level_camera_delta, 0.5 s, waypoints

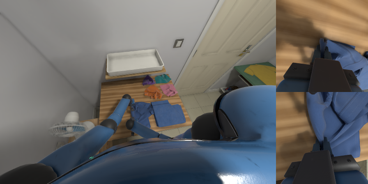R -36 916 254, 9 93 35, 97 -16 18, 14. L -67 918 431, 14 98 16, 97 -17 18, 14. Base. Camera 1700, 0 84 55, 100 0 0

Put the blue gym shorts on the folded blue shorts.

R504487500499500500493 L502486501500500501493 B500500500
